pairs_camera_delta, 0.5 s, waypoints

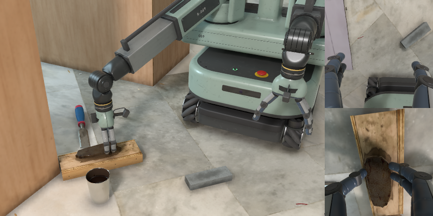R -189 129 1290, 3 87 49, 30 46 -84, 43, tips 0 -32 145, 12 27 146, -12 30 146. L 343 39 1055, 0 86 51, -90 -22 38, 126, tips 0 75 145, 12 -74 147, -12 -74 147. Camera 830, 0 -86 -51

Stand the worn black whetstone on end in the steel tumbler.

R: position x=-2 y=-59 z=-97 rotation rx=-12.1 ry=+30.9 rz=-7.2 grip=-15 thumb thumb_x=+0 thumb_y=+24 thumb_z=-8 index index_x=+0 index_y=-19 index_z=-6 middle middle_x=+0 middle_y=-19 middle_z=-5 | L: position x=+0 y=+0 z=+0
